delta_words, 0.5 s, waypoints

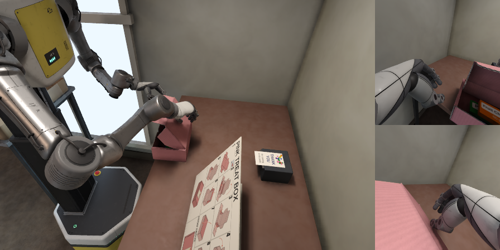R -22 612 763, 2 93 37, 86 -21 47, 24, tips 15 30 134, 25 71 135, 6 71 135, -12 71 132. L -151 644 947, 52 73 -44, -74 14 -65, 24, tips 15 -31 134, 25 -71 136, 7 -70 135, -11 -71 131. Base. Camera 1551, -1 65 76, 100 1 0

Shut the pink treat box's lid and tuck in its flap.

R right 0 close 1t500499500i499500500 L left 55 up 42 near 40 tipaway 16 cw 14 tipleft 5t500499500r500500500 B500500500
